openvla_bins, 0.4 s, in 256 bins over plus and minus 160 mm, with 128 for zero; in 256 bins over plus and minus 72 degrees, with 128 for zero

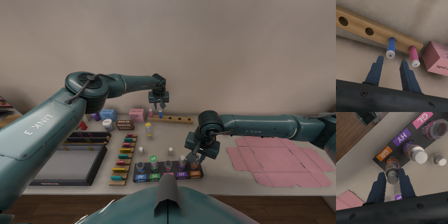R 120 189 465, -1 75 66, -90 -29 32, 25. L -53 -32 702, -3 52 85, -100 4 -6, 33. Base. Head 0 41. Camera 1408, 0 -75 -66

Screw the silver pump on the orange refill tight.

128 129 129 128 128 128 28 128 128 128 128 128 128 77 128 128 128 128 128
